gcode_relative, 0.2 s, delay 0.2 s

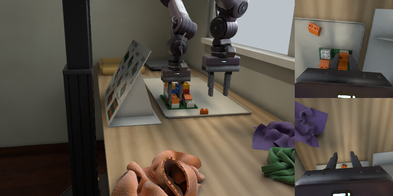R 356 -349 135, -1 0 -100, -100 3 1, 40. L 272 -121 51, 1 0 -100, -100 3 -1, 30. Base. Camera -33 -1217 394, 16 94 -29, 99 -17 1

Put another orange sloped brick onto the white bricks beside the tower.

T2 G91 G1 X-0.3 Y0.2 Z0.1 A0.0 B0.0 C0.0 S45.5
